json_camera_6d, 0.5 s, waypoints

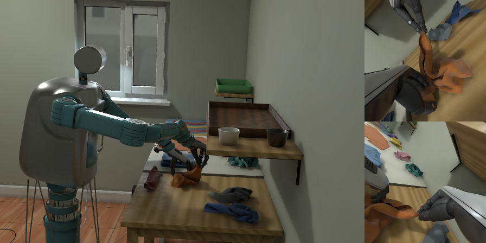R 82 192 2000, 11 95 29, 85 -24 48, 0, tips 14 44 125, 24 48 125, 5 48 126. L -8 262 2137, -1 98 20, -99 -4 10, 40, tips 15 -19 124, 21 -75 125, 4 -74 125. Base. Camera 710, 4 -98 -21
{"right": {"position": [0.082, 0.192, 2.000], "rotation": [-0.523, -0.191, 0.831, 0.845, -0.242, 0.476], "gripper": 0.000, "thumb": [0.014, 0.044, 0.125], "index": [0.024, 0.048, 0.125], "middle": [0.005, 0.048, 0.126]}, "left": {"position": [-0.008, 0.262, 2.137], "rotation": [-0.107, 0.200, -0.974, -0.994, -0.036, 0.102], "gripper": 0.040, "thumb": [0.015, -0.019, 0.124], "index": [0.021, -0.075, 0.125], "middle": [0.004, -0.074, 0.125]}, "base": [0.000, 0.000, 0.000]}

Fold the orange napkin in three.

{"right": {"position": [0.082, 0.193, 2.000], "rotation": [-0.523, -0.191, 0.831, 0.846, -0.242, 0.476], "gripper": 0.000, "thumb": [0.017, 0.066, 0.117], "index": [0.019, 0.034, 0.119], "middle": [0.005, 0.040, 0.122]}, "left": {"position": [-0.005, 0.267, 2.138], "rotation": [-0.118, 0.201, -0.972, -0.992, -0.056, 0.109], "gripper": 0.025, "thumb": [0.015, -0.025, 0.124], "index": [0.021, -0.066, 0.125], "middle": [0.004, -0.064, 0.125]}, "base": [0.000, 0.000, 0.000]}
